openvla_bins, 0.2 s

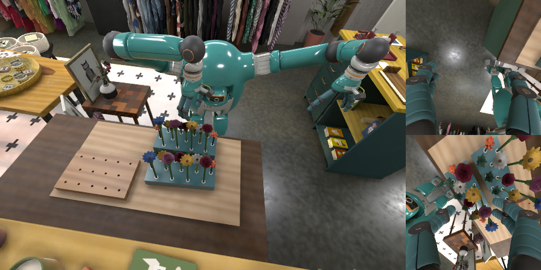R -40 -96 710, -5 61 79, -55 64 -54, 67, tips 0 -42 145, 12 42 146, -12 43 146. L 503 -112 749, -5 61 79, -99 4 -9, 126, tips 0 75 145, 12 -74 147, -12 -74 147. Base. Camera 823, 5 -61 -79

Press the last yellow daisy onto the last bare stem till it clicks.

127 137 142 129 125 123 124 128 128 128 128 127 128 128 127 128 128 128 128 128 128 128 255 128 128 128 128 128 128 128 128 128 128 128 128
